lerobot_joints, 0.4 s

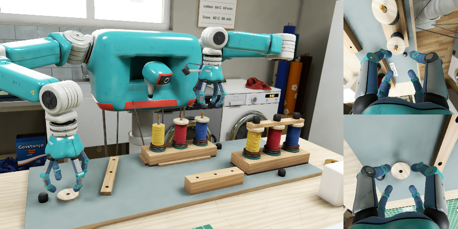R joints 62 66 -67 97 84 -81 14, 469 -341 59, -1 0 -100, 87 50 -1, 60, tips 0 -37 123, 37 0 123, 0 37 123, -37 0 123. L joints 85 50 -64 127 -81 94 -52, 325 131 200, 0 0 -100, -84 -54 0, 54, tips 0 33 123, 34 0 124, 0 -34 123, -33 0 123. Torso joints 485. Base. Camera 1123 -358 422, -88 39 -28, 39 92 5
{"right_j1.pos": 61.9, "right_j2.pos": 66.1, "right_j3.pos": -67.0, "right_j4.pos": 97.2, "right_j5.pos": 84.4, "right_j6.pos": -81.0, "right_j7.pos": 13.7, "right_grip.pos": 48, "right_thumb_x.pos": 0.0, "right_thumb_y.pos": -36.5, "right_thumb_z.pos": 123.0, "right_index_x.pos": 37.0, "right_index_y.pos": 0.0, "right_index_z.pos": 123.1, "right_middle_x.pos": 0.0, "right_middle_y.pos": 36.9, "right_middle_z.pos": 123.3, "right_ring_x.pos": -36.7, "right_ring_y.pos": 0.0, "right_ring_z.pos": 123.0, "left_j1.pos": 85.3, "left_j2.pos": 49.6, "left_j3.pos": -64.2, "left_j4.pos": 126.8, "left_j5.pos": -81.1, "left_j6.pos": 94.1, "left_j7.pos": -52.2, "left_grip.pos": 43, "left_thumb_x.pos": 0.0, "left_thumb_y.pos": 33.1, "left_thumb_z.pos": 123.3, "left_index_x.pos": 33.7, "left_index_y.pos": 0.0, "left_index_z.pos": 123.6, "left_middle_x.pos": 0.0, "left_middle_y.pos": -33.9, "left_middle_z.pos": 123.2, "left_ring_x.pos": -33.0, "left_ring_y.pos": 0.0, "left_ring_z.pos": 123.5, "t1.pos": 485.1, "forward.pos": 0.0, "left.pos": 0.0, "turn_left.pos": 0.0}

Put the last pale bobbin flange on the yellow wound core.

{"right_j1.pos": 60.2, "right_j2.pos": 65.2, "right_j3.pos": -67.6, "right_j4.pos": 96.5, "right_j5.pos": 82.8, "right_j6.pos": -79.3, "right_j7.pos": 13.6, "right_grip.pos": 48, "right_thumb_x.pos": 0.0, "right_thumb_y.pos": -36.5, "right_thumb_z.pos": 122.9, "right_index_x.pos": 37.8, "right_index_y.pos": 0.0, "right_index_z.pos": 123.1, "right_middle_x.pos": 0.0, "right_middle_y.pos": 36.7, "right_middle_z.pos": 123.3, "right_ring_x.pos": -36.7, "right_ring_y.pos": 0.0, "right_ring_z.pos": 123.2, "left_j1.pos": 78.6, "left_j2.pos": 61.2, "left_j3.pos": -62.9, "left_j4.pos": 135.4, "left_j5.pos": -82.8, "left_j6.pos": 92.3, "left_j7.pos": -56.5, "left_grip.pos": 30, "left_thumb_x.pos": 0.0, "left_thumb_y.pos": 24.5, "left_thumb_z.pos": 123.2, "left_index_x.pos": 24.6, "left_index_y.pos": 0.0, "left_index_z.pos": 123.2, "left_middle_x.pos": 0.0, "left_middle_y.pos": -25.9, "left_middle_z.pos": 122.9, "left_ring_x.pos": -23.9, "left_ring_y.pos": 0.0, "left_ring_z.pos": 123.1, "t1.pos": 485.1, "forward.pos": 0.2, "left.pos": 0.0, "turn_left.pos": 0.0}
